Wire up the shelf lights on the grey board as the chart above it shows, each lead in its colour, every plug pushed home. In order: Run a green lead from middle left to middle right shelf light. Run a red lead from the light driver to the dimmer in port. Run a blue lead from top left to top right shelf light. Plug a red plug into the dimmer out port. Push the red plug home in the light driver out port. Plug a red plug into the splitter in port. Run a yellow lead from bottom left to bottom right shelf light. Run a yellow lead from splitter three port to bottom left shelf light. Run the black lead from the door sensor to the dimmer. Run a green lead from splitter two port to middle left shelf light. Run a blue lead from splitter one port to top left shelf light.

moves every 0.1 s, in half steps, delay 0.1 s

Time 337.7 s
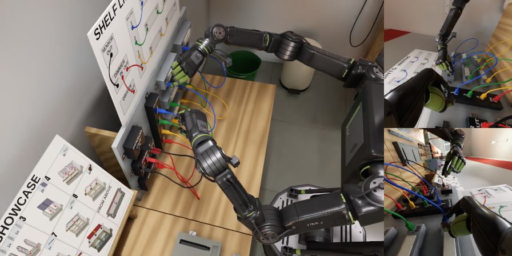C553 R478687443425565486488466407000t519539623i516559626m507545563r490543555l478542551e584685486 L487685396437562546477542412007t515469624i515437626m506457575r490460566l479461560e548721331

R486504514
R488504512
Rt499528486
hold
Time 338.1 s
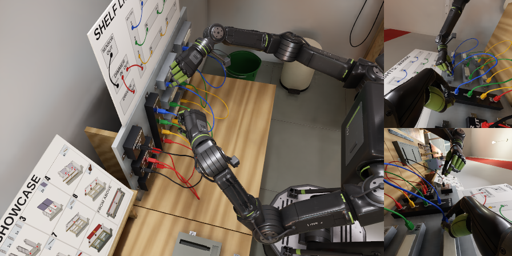C553 R477687444425565486488466407000t519539624i516559626m507545563r490543555l478542551e583685485 L487685396437562546477542412007t515469624i515437626m506457575r490460566l479461560e548721331

hold
hold
hold
R497502508
R499502504t498528486i506468484
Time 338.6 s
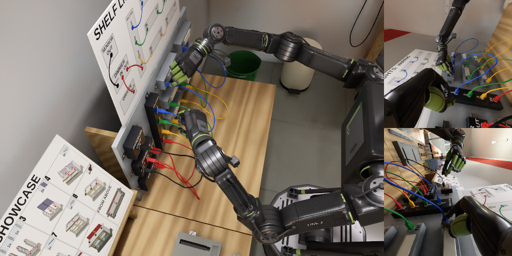C553 R477687444425565486488466407000t519538624i516559626m507545563r490543555l478542551e583685486 L487685396437562546477542412007t515469624i515437626m506457575r490460566l479461560e548721331

R504500501
R506500499t498522490i504475489
Rt500508497i501491497
Rt502499500i499501500
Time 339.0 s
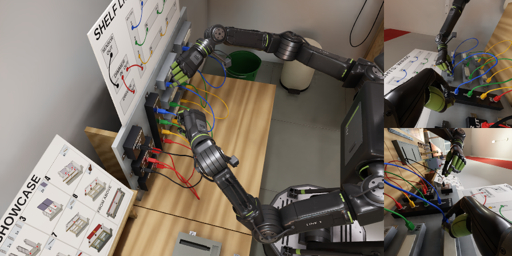C553 R477688443425565487487466407000t517538624i518560626m507545563r490543555l478542551e584685487 L486685397437562546477542412007t515469624i515437626m506457575r490460566l479461560e548721331

R504498499t501497500i497503500
Rt501495500i498504499
Rt500489500i499508499m500498503r500498504l500498504
Rt498490500m500499504l500499503
